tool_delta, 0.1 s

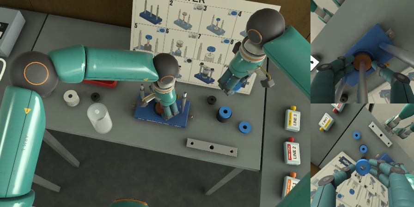R 219 706 376, 0 100 0, -83 0 -55, 30, tips 0 -23 145, 12 23 146, -12 24 147. L 24 864 376, 0 100 0, -54 1 84, 39, tips 0 30 145, 12 -26 145, -12 -26 145. Base. Camera 905, 0 91 41, 100 0 0

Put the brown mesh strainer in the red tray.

R499499500500500500485t500505499i500498499m500495499 L500501508499501500482t500484495i500510499m500509499 B500500500
